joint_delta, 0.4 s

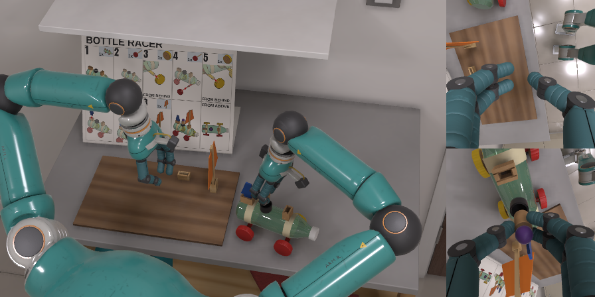R joints 131 70 -77 108 -65 84 83, 479 -106 145, 2 21 -98, -97 26 4, 13, tips 0 -14 145, 12 15 146, -12 16 146. L joints 152 75 -73 123 -52 88 -95, 353 95 245, 11 -18 -98, -99 0 -11, 16, tips 0 17 145, 12 -16 146, -12 -16 146. Torso joints 345. Camera -494 -503 1362, 62 32 -71, 43 -90 -3

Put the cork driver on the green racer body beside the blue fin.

R512465486467501540505487t500507497i500495498m500492497 L499501500500500500499501t500500500i500499499m500500500
